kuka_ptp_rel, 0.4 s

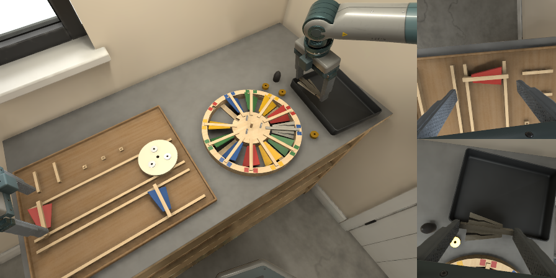R joints 106 37 -115 86 -89 86 -55, 688 -335 949, 3 -27 -96, -98 -20 2, 106. L joints 118 74 -123 101 97 -82 -47, 530 528 941, 0 -1 -100, 95 30 0, 118. Torso joints 673. Base. Camera 248 128 1549, 50 -12 -86, -28 -96 -3

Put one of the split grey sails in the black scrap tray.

R: PTP_REL {A1 0.28, A2 2.07, A3 -0.98, A4 0.08, A5 -1.96, A6 0.42, A7 0.78}
R: GRIP(100.1)
L: PTP_REL {A1 0.00, A2 0.40, A3 0.12, A4 -0.22, A5 -0.29, A6 -0.29, A7 -1.93}
